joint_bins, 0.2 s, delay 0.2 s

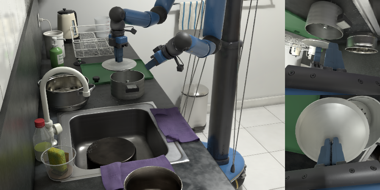R joints -35 36 71 0 -107 9, 533 107 1059, 0 0 -100, -44 90 0, 7. L joints 43 -2 116 53 -107 -73, 432 309 1085, 49 -59 -64, 76 65 0, 0. Torso joints 836. Base. Camera 806 1721 1630, -21 -88 -43, -97 24 -1

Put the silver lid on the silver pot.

127 128 127 128 128 129 0 129 128 128 128 128 128 1 128 128 128 128
